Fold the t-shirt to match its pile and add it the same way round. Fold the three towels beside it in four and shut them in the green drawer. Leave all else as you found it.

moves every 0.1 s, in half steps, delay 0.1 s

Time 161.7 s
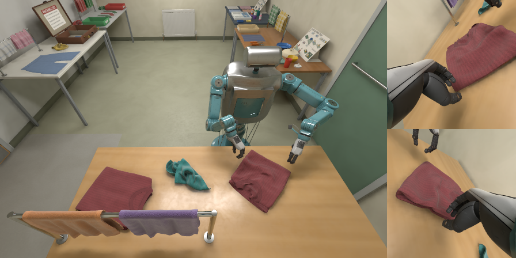C546 R566723410503600495557494418019t515530625i521564625m504564625e532727477 L646726404499600501547499588030t515476624i521431625m504431625e714682471

R532482492484480492500e488496500
R538480493482476488500e484498500
R544478495480474486500e482498500
R548474499478472484500e480496500
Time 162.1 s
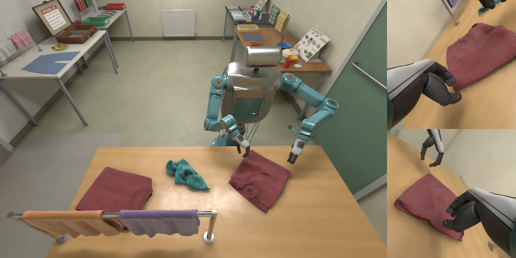C546 R575718408513598482570478432019t515530625i521564625m504564625e528726476 L646726404499600501547499588030t515476624i521431625m504431625e714682471

R550468503478470482500e480496502
R552464507476470478500e478496502
R554460511476470474500e474496502
R554456515476470470500e474494502
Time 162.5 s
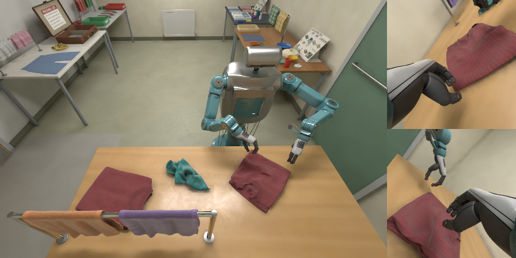C546 R587710409533590471578456454019t515530625i521564625m504564625e524725476 L646726404499600501547499588030t515476624i521431625m504431625e714682471

R552452521478472468500e472492502
R548446523478474464500e470492504
R540442523481478460500e470492504
R532440522487482456500e468490504
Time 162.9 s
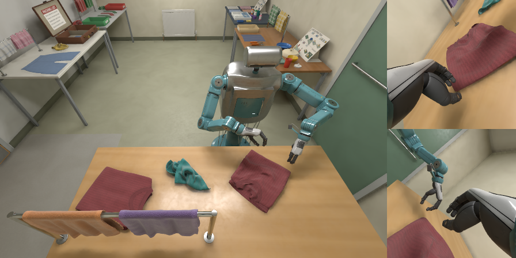C546 R599698413561572467569431478019t515530625i521564625m504564625e517723477 L646726404499600501547499588030t515476624i521431625m504431625e714682471

R522438518491486452500e468490506
R510436510495494450500e466488506
R496440500499502450500e466488506
R484446486505508452500e466486508
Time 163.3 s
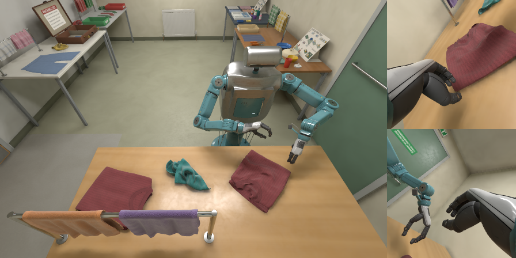C546 R602685416582548468546412485019t515530625i521564625m504564625e512721477 L646726404499600501547499588030t515476624i521431625m504431625e714682471

R470456470513516454500e466484506
R463468457517524458500e466482506
R463482449514530468500e468478500
R473494452508530486500e474472492
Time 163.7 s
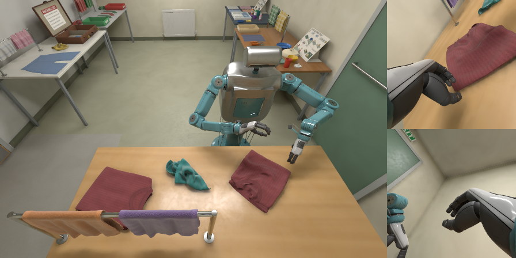C546 R596676408588524459513405473019t515530625i521564625m504564625e504718478 L646726404499600501547499588030t515476624i521431625m504431625e714682471

R489504460500526504500e480468484
R504506472494522518500e484464478
R514510480490518528500e488462474
R516514486488514534500e488462474
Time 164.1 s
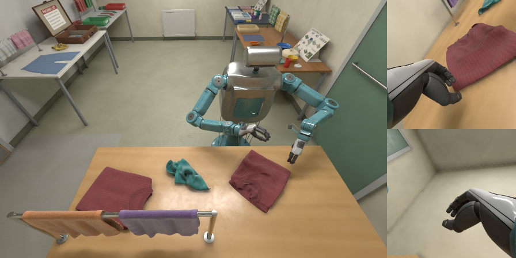C546 R594677400578527443513405472019t515530625i521564625m504564625e500711475 L646726404499600501547499588030t515476624i521431625m504431625e714682471

R516518488485512538500e490460474
R514524488487510542500e490458476
R510530490487508546500e490456478
R506538492487506550500e490456480
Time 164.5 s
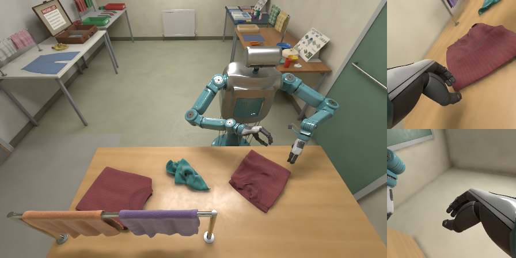C546 R597683396560544433541411479019t515530625i521564625m504564625e497700469 L646726404499600501547499588030t515476624i521431625m504431625e714682471

R500542494489504552500e490456482
R496546498491500554500e488454484
R492548502491498556500e490454486
R488550504491494556500e490456490
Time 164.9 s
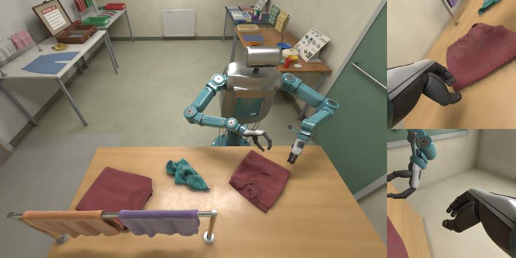C546 R596692395542556429569429484019t515530625i521564625m504564625e495693466 L646726404499600501547499588030t515476624i521431625m504431625e714682471

R482550508491490556500e490456492
R478550512493486556500e490458492
R476548518495482554500e490458494
R474548522499480554500e492460494
